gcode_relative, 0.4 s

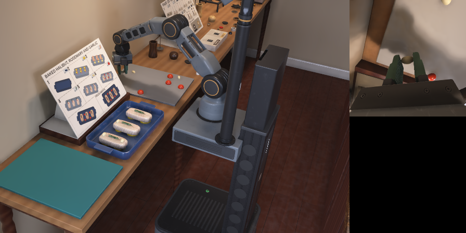R 604 -76 956, 0 0 -100, -73 -68 0, 24. Base. Camera -406 1572 1993, 32 -76 -56, -90 -43 6

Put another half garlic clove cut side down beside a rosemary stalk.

G91 G1 X-84.2 Y33.9 Z8.7 A0.0 B-0.4 C8.8 S19.8
